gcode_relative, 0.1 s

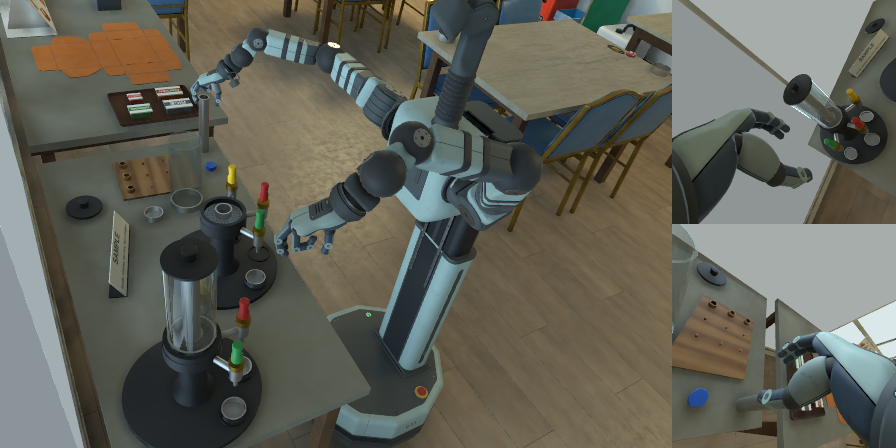R 418 -686 995, 5 -1 -100, 85 -53 5, 50, tips 12 8 104, 20 70 105, 5 70 105, -8 34 55. L 570 273 1287, -1 0 -100, -93 37 1, 55, tips 13 -5 104, 20 -73 105, 6 -73 106, -8 -34 55. Base. Camera 929 827 1939, -45 -60 -66, -87 47 16

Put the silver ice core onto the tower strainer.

T1 G91 G1 X-3.1 Y-15.5 Z9.4 A0.2 B0.1 C-1.2 S50.1
T2 G91 G1 X0.0 Y0.0 Z0.0 A0.0 B0.0 C0.0 S55.5
